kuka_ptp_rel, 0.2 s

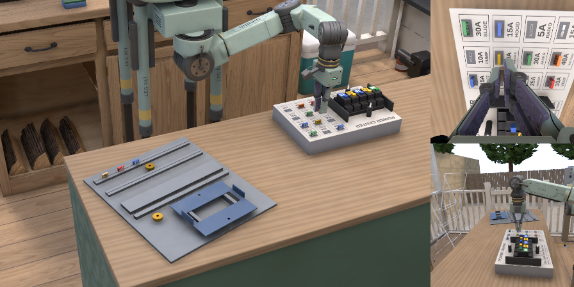R joints -91 107 72 102 69 103 72, 598 273 970, 0 -1 -100, -100 -2 0, 4. Torso joints 588. Base. Camera 2031 -745 2005, -75 34 -56, 41 91 2

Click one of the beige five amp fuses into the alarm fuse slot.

PTP_REL {A1 -0.07, A2 -1.23, A3 1.71, A4 -2.82, A5 2.15, A6 -0.02, A7 4.11}
GRIP(0.0)
